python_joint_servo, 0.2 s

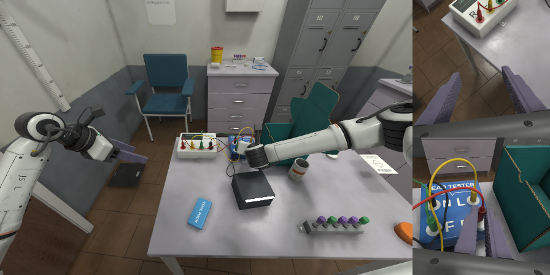R joints 90 47 -124 106 -157 76 121, 581 -370 77, 67 -47 -57, -57 -82 0, 12. L joints 44 24 -24 95 -124 92 -20, 576 120 163, 34 -48 -81, -82 -57 0, 70. Torso joints 379. Base. Camera 151 -22 557, 74 -20 -65, -26 -96 0
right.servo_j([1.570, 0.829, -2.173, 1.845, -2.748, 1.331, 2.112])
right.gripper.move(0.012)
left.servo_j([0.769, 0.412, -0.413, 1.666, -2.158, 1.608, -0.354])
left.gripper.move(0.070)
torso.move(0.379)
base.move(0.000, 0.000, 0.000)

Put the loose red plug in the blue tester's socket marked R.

right.servo_j([1.552, 0.826, -2.170, 1.819, -2.739, 1.300, 2.109])
right.gripper.move(0.000)
left.servo_j([0.772, 0.410, -0.415, 1.662, -2.160, 1.607, -0.355])
